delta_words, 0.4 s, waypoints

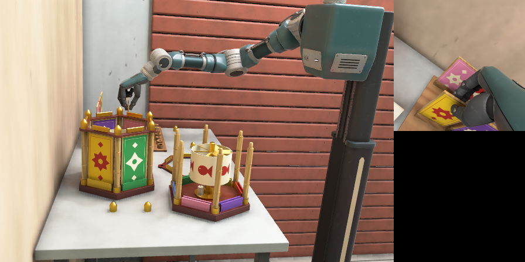R -241 354 1489, -8 100 -1, -98 -8 -17, 0, tips 15 39 124, 24 53 126, 6 53 125, -10 40 63, -21 40 57. Base. Camera 514, 2 28 96, 100 -7 0

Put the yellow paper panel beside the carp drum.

R right 17 up 57 near 14t502513495i498492497m500495498r500500496l500501497 B500500500
